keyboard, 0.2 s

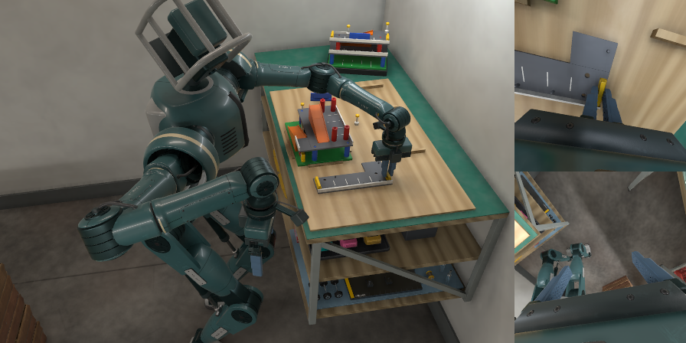R -21 814 675, 0 100 0, -21 0 -98, 110. L 376 1037 1163, 1 100 1, 99 -1 14, 11. Base. Camera 1071, -3 66 75, 100 4 0

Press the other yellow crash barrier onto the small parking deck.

L> r12 x11
